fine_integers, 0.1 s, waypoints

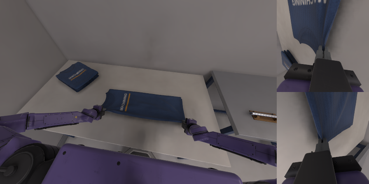R 397 -289 838, 57 0 -82, 82 0 57, 4. L 401 331 838, 56 0 -83, -83 2 -56, 7. Base. Head 9 54. Camera 122 11 1537, 58 9 -81, 15 -99 0
39701,-28867,83765,18816,18707,5824,368,40129,33055,83778,-18646,18959,-5800,696,0,0,0,1495,9487

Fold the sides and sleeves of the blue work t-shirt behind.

39272,-28732,83161,18873,18750,5698,196,39533,32967,83176,-18670,18976,-5763,766,27,0,3,1490,9450
